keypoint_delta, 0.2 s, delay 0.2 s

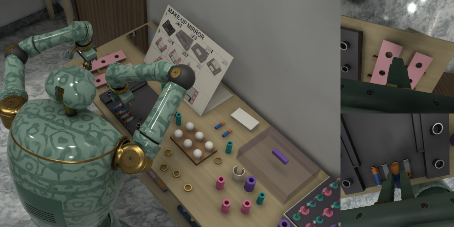R -182 1360 1085, 9 99 6, 62 -1 -79, 13. L -354 1332 1282, -1 100 0, -62 0 79, 0. Base. Camera 1438, 0 79 61, 100 0 0

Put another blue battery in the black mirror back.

R494538499506499491490499511 L500500499498500505504500498 B500500500
